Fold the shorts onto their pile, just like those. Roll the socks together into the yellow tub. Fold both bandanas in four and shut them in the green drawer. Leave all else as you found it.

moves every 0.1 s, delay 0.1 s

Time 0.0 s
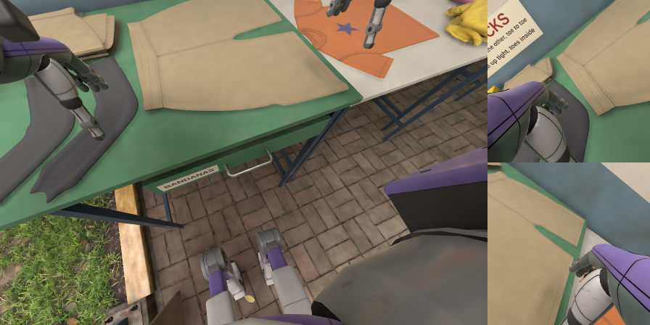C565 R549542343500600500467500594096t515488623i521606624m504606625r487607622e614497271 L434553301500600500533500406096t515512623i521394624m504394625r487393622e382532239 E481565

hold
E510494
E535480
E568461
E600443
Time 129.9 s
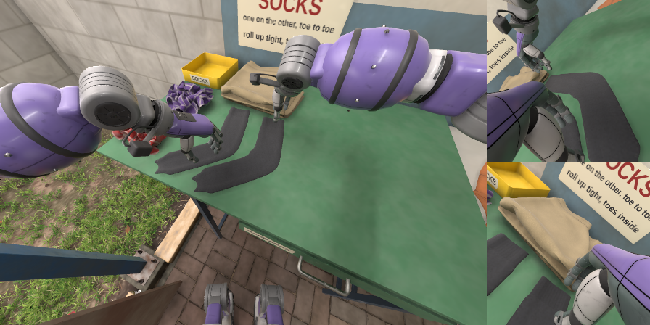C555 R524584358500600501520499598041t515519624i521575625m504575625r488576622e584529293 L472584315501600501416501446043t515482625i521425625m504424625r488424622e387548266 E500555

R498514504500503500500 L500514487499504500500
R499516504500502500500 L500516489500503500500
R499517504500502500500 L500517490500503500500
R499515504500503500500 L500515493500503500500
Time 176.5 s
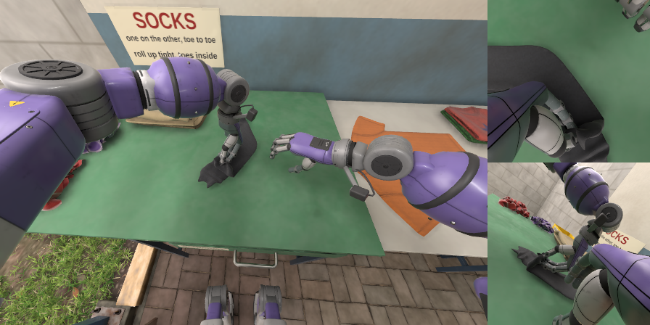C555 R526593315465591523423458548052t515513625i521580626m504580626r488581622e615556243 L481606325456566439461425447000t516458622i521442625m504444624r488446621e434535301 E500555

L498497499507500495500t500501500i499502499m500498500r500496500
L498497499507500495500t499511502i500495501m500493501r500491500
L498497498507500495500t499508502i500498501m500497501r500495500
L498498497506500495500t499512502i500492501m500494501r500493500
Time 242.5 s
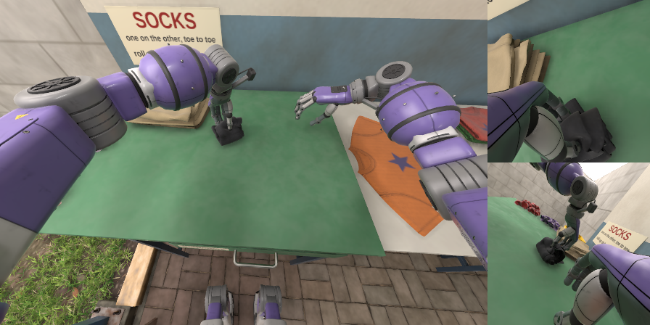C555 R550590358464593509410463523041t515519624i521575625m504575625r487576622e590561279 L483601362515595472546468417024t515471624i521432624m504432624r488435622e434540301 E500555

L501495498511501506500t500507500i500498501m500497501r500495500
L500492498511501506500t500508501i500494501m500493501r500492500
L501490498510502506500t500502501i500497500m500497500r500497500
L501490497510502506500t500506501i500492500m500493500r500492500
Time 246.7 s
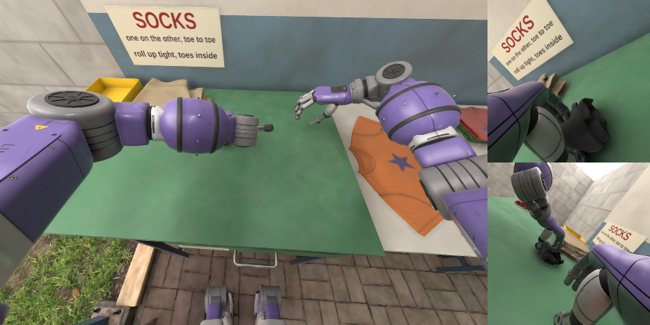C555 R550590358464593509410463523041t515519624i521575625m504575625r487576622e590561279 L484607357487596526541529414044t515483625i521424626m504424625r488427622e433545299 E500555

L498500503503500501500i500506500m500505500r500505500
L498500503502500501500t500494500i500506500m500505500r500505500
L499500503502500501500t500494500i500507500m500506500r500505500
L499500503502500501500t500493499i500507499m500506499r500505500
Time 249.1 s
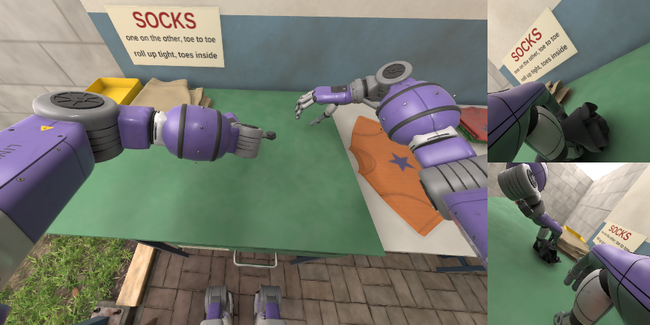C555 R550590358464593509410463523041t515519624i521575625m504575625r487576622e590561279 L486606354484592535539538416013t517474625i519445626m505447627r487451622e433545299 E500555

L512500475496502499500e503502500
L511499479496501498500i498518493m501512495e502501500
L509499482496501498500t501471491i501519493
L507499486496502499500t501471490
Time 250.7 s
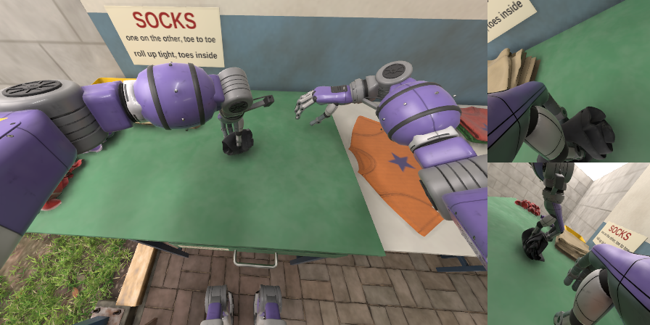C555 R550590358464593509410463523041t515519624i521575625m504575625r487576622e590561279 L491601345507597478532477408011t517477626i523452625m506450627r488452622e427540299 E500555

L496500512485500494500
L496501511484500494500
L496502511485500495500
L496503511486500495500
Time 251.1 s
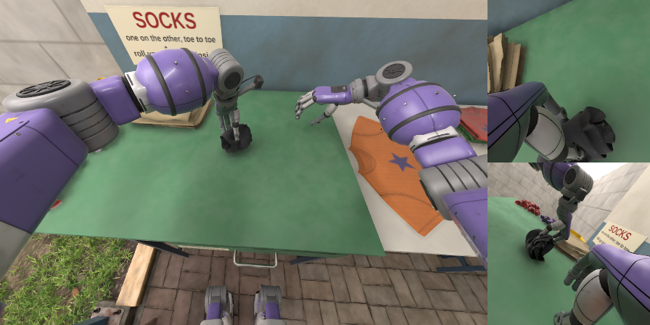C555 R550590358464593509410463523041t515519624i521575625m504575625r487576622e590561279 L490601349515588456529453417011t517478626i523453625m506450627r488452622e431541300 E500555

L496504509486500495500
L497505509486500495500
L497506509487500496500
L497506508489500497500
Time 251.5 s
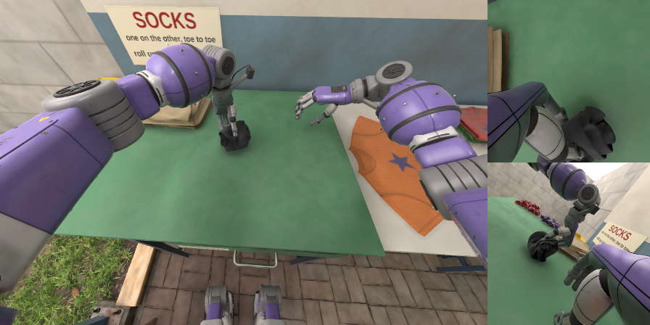C555 R550590358464593509410463523041t515519624i521575625m504575625r487576622e590561279 L488602352522575438524434429011t517478626i523453625m506451626r488452622e441542301 E500555

L498504504493500498500
L499502501497500499500
hold
hold
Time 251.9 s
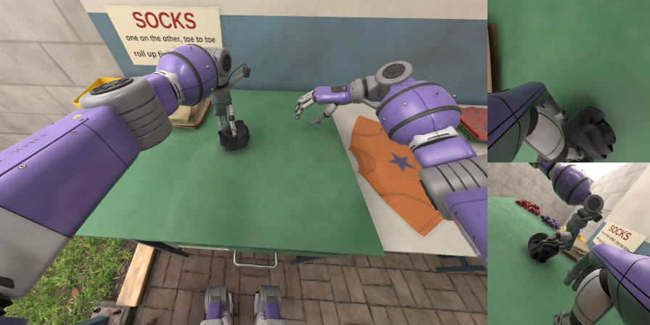C555 R550590358464593509410463523041t515519624i521575625m504575625r487576622e590561279 L488603353524568431522427435011t517478626i523453625m506451626r488452622e453541302 E500555

L500500500500500500500
L500500500
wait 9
L499499501
L499498503505500502500t501467490i497510495m499508496r500499500
L499496504509500503500t500474494i498503498m499502497r500497500
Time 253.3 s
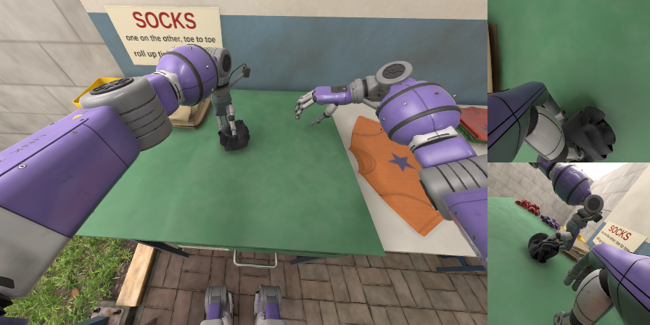C555 R550590358464593509410463523041t515519624i521575625m504575625r487576622e590561279 L488603354523568431522427435011t517478626i523453625m506451626r488452622e454541302 E500555

L497497504511500503500t498487497i499489501m499490499r500490500
L498497504512500504500t498486498i499495499m500495498r500493500e475496499
L499497503512500504500t498492498i499493498m500492498r500489499
L499497502511500503500t498492498i499497498m500497498
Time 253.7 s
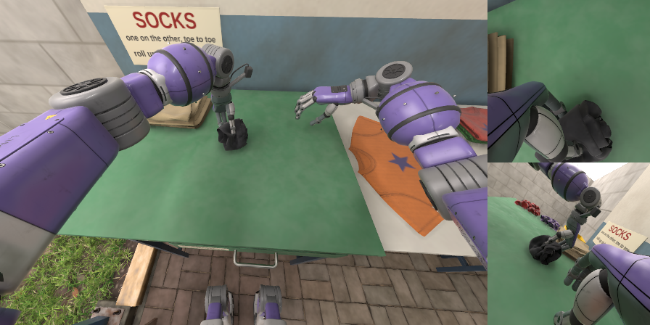C555 R550590358464593509410463523041t515519624i521575625m504575625r487576622e590561279 L487602356519580443526440424016t516472625i522441626m504441626r488444622e442541302 E500555

L499498501511500503500t498498498i499493499m500492499r500489499
L500498501511500504500t498497498i499497499m500496499r500496500
L500499500511500504500t499504499i499493499m500492499r500494500
L500499500512500504500r500498501
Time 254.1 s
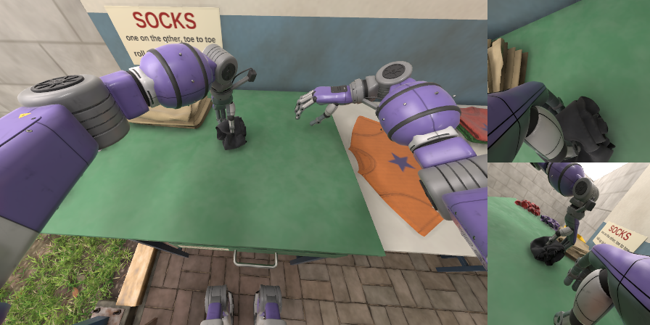C555 R550590358464593509410463523041t515519624i521575625m504575625r487576622e590561279 L486602357514590458529456415022t515470624i521433625m504432625r487433621e435540301 E500555

L500497499512500504500t500511499i500490499m500490499r500493500
L500495499513500504500t500508500i501496501m500498501r500495500
L501492499513501504500t501511500i501495501m500495501r500491500
L500490498513501504500t501506501i501498501m500498501r500494500e491491499
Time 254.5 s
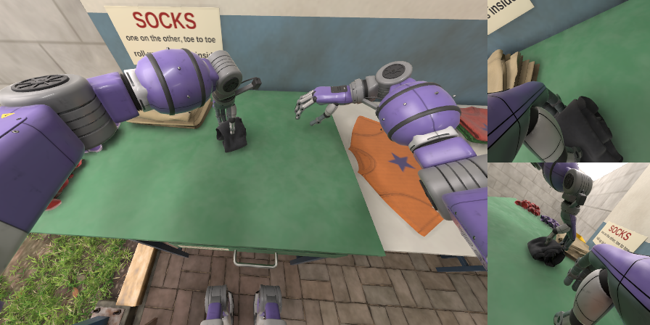C555 R550590358464593509410463523041t515519624i521575625m504575625r487576622e590561279 L486601358509597476531474408041t514479623i520423624m504423624r487427621e430539300 E500555

L500490496512501504500t501509501i500493501m500493501r500491500
L501490495512501504500t500503500i500498500m500498500r500497500
L502493492512501504500t500506500i500494500m500494500r500494500
L503495490511501504500t500502500i500499500m500498500r500498500
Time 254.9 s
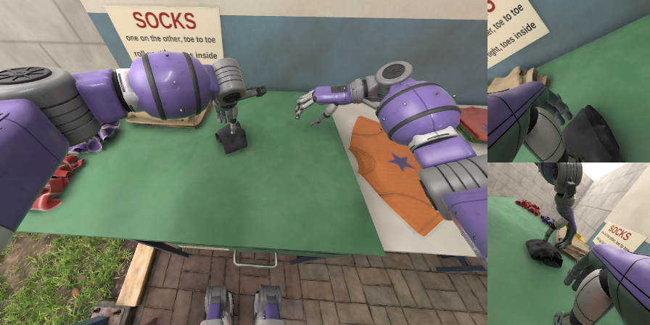C555 R550590358464593509410463523041t515519624i521575625m504575625r487576622e590561279 L486596357502600495530495405055t515488624i521418626m504419625r487418622e426536299 E500555

L503496489510501504500t500507500i500493500m500493500r500493500
L504497488510501503500t500511500i500490500m500489500r500490500
L502499492506501502500t500515500i500485500m500485500r500487500
L501500497502500501500t500512500i500488500m500488500r500489500
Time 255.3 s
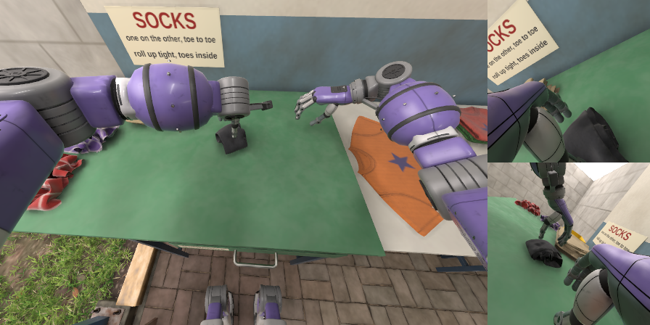C555 R550590358464593509410463523041t515519624i521575625m504575625r487576622e590561279 L487594353497599512529512405070t515495624i521411626m504411625r487410622e425536299 E500555

Lr500493500
hold
L499501502499499500500t500501500m500499500r500498500
L498502507496495499500
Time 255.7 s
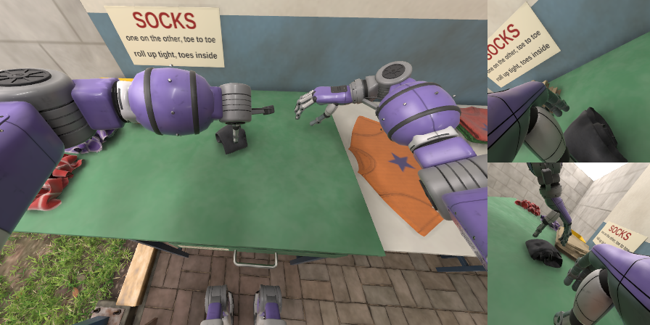C555 R550590358464593509410463523041t515519624i521575625m504575625r487576622e590561279 L487594352496599514529514405094t515507624i521398626m504399625r487399622e425537299 E500555

L498502512492490497500t500502500i500499500m500498500r500498500
L498503513491488496500
L498504511491490496500i500499500
L498504509492493496500i500499500r500499500
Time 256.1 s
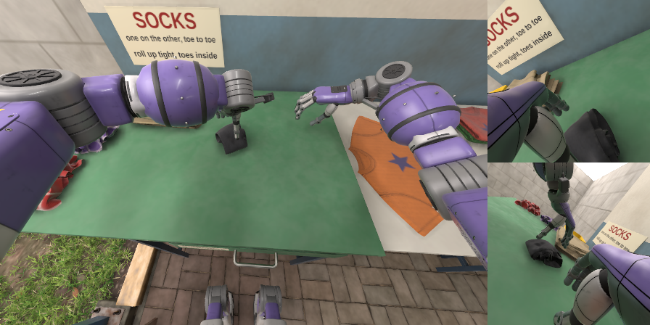C555 R550590358464593509410463523041t515519624i521575625m504575625r487576622e590561279 L487595356499600504541504409096t515510624i521397625m504397625r487397622e429537300 E500555

L498504507492495496500e506498502
L498506505493497496500
L499508503494499496500
L500511501495500497500
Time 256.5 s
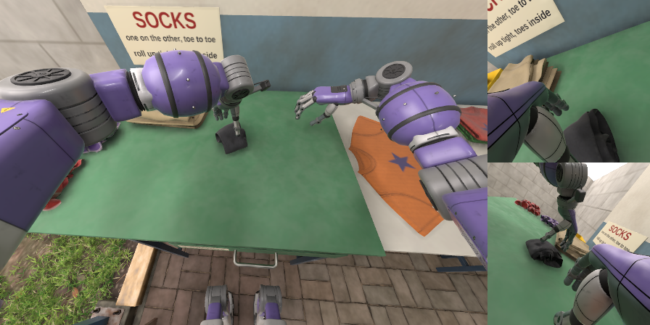C555 R550590358464593509410463523041t515519624i521575625m504575625r487576622e590561279 L486597359505599491548490413096t515509624i521397625m504397625r487396622e432537301 E500555

L499513501496500498500
L500514500
L500514500499500499500i500501500r500501500
L499511500
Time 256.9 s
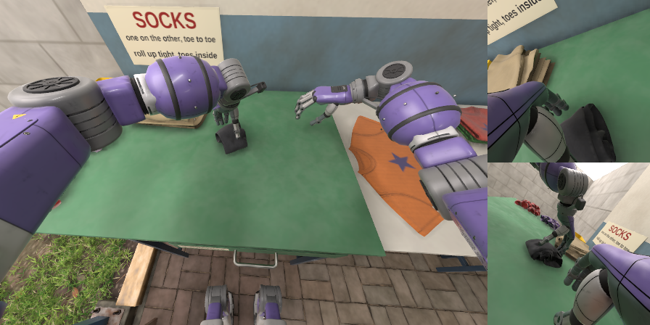C555 R550590358464593509410463523041t515519624i521575625m504575625r487576622e590561279 L486603359508599485548483414096t515509624i521397625m504397625r487396622e433540300 E500555

L499507500t500498501i500502501m500502500r500502500
L500503500
L501501499t500496500i500504500m500502500r500502500
L501500498499500500500t500499500i500501500m501500500r500506500
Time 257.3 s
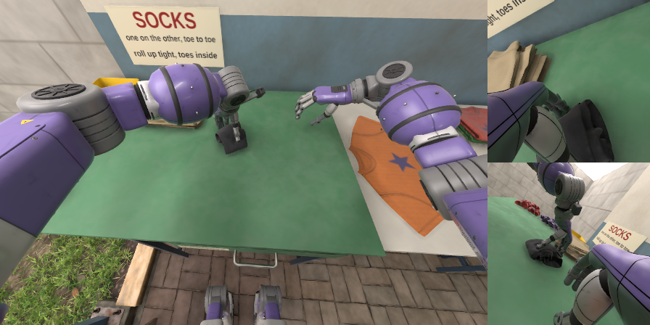C555 R550590358464593509410463523041t515519624i521575625m504575625r487576622e590561279 L486606359509598485547482414095t515508624i521399626m504398625r487398622e433542300 E500555

L501500497t500494501i500502500m500501500
L502500496499500500500t500497501i500503500m500505500r500503500
L502500496498500499500t500495500i500507500m500507500r500504500
L503500496498500498500t500493500i500510500m500511500r500504500
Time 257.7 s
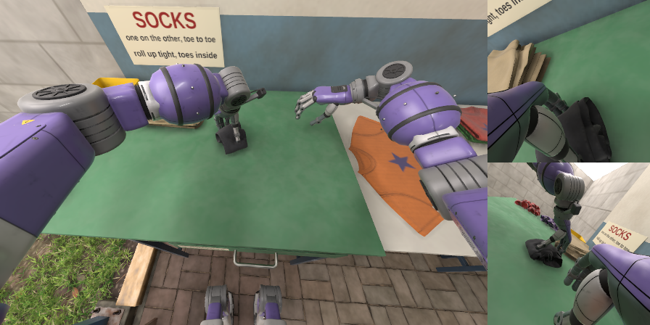C555 R550590358464593509410463523041t515519624i521575625m504575625r487576622e590561279 L487606358509598483548481414087t515504625i521403626m504401625r487403622e433542300 E500555

L503501496498500499500i500510500m500512500r500506500
L503501496497500499500t500494499i500509500m500511500r500510500
L502500496496500498500t500492499i500504499m500506500r500511500
L502500496496500498500t500491500i500503500m500505500r500510500
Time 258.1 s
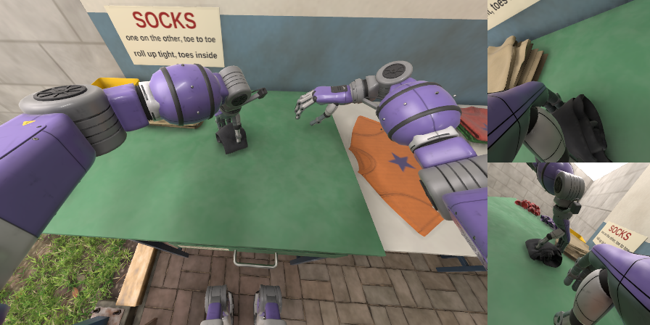C555 R550590358464593509410463523041t515519624i521575625m504575625r487576622e590561279 L488606356511597480547477415066t515496625i521415626m504415625r487411622e433543300 E500555

L502501496497500498500t500490500i500505500m500505500r500505500
L502500496497500498500t500490500m500505500r500505500
L501500497497500499500t500490500i500507500m500507500r500505500
L501500498498500499500t500497500r500505500
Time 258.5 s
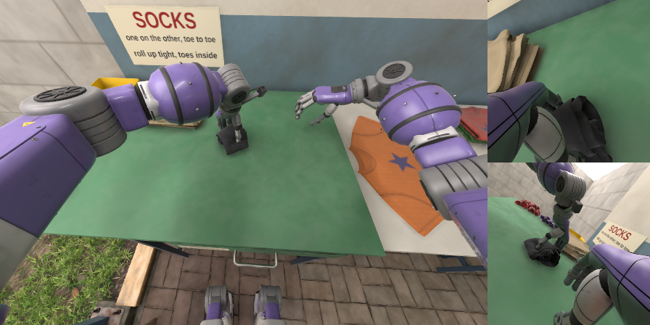C555 R550590358464593509410463523041t515519624i521575625m504575625r487576622e590561279 L489606354514596475546471416049t515484625i521420626m504421625r487421622e433543300 E500555

L501500498498500499500t500495500i500507500m500507500r500507500
L501500497498500499500i500506500m500505500
L502500497t500493500i500508500m500507500r500507500
L501499498t500490500r500506500
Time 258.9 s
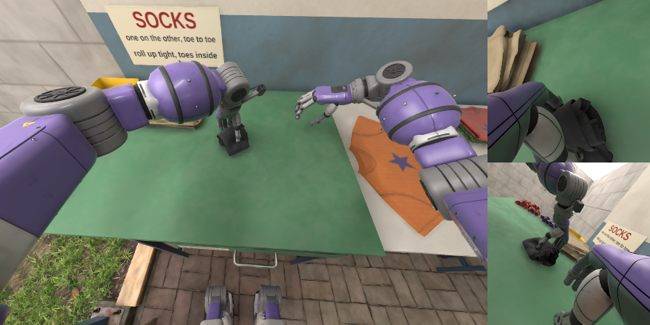C555 R550590358464593509410463523041t515519624i521575625m504575625r487576622e590561279 L489606353515595472546468417035t515478625i521428626m504429626r487429622e433543300 E500555

L501499498t500493500i500508500m500507500r500508500
L501499498t500494500m500506500
L502499498t499493499i500507499m500506499r500506499
Lt499492499i500508499m500507499r500505499
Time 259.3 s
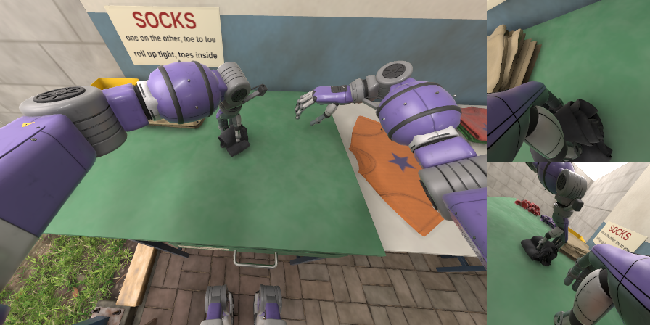C555 R550590358464593509410463523041t515519624i521575625m504575625r487576622e590561279 L490606352516595472546468417022t516472625i521435626m504435626r487437622e433543300 E500555

Lt500494498i500504499m500502499r500506500
Lt500489497i500506498m500503499r500505500
Lt501484495i499509497m500504498r500505500
Lt500484495m500505498
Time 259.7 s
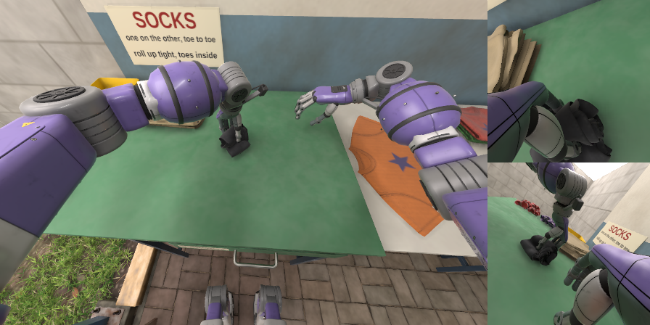C555 R550590358464593509410463523041t515519624i521575625m504575625r487576622e590561279 L490606351516595472546468417018t516471625i521438626m504438626r487442622e433543300 E500555

hold
Lt500485496
Lr501502499
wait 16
L500494498504502502500e495493500
L499488496509503504500
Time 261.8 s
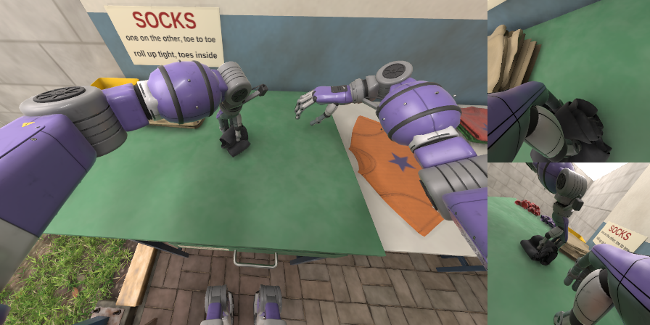C555 R550590358464593509410463523041t515519624i521575625m504575625r487576622e590561279 L490605351515595472546468417016t516469625i521438626m504439625r487443622e433543300 E500555

L499484495512503505500
L499485495512502506500
L498485495511502506500
L497484495511503506500
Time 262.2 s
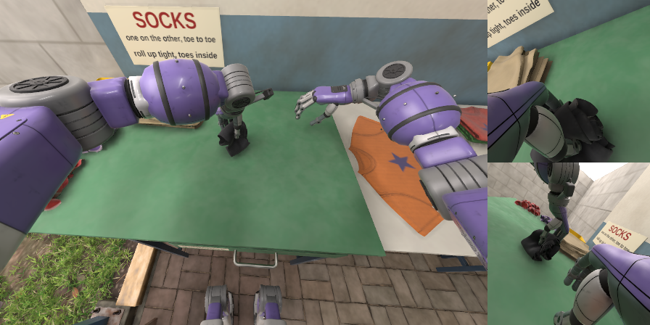C555 R550590358464593509410463523041t515519624i521575625m504575625r487576622e590561279 L489599350507599489544487411015t516468625i521438626m504439625r487443622e430539300 E500555

L496484495511503506500
L495484495511503506500
L494485494511505504500
L493484494511507503500e485490496
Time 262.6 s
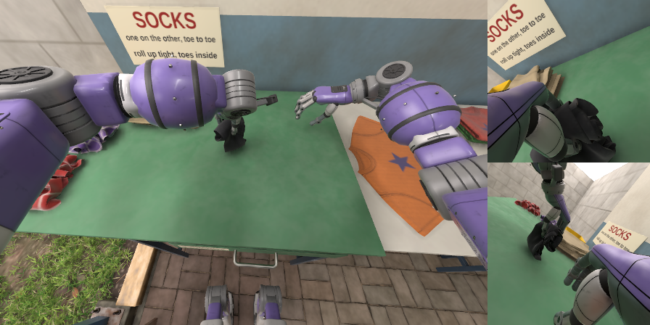C555 R550590358464593509410463523041t515519624i521575625m504575625r487576622e590561279 L487592348498600506539506408015t516468625i521438626m504439625r487443622e427536299 E500555

L489483495511508503500e483487495
L487483495511508504500
L485483494510508503500
L482482494511508503500
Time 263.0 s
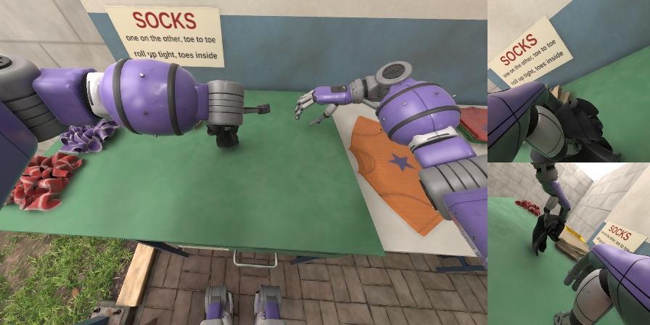C555 R550590358464593509410463523041t515519624i521575625m504575625r487576622e590561279 L482585347495597523528523407015t517468625i521438626m504439625r487443622e419532297 E500555

L480482494511508503500
L479483494510508503500
L477482495511508503500
L477483495511508503500e471492479
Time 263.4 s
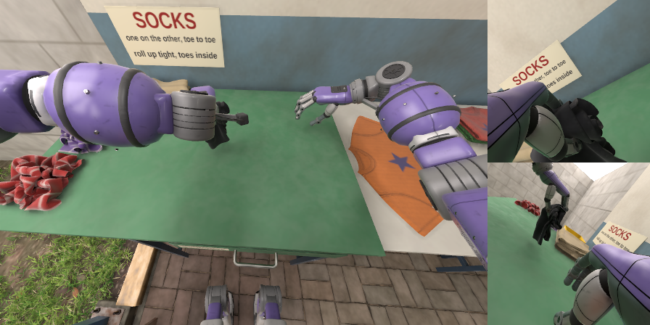C555 R550590358464593509410463523041t515519624i521575625m504575625r487576622e590561279 L473577345495592539515539409015t517468625i521438626m504439625r487443622e407529291 E500555

L485490496
L495496499502501501500
hold
hold
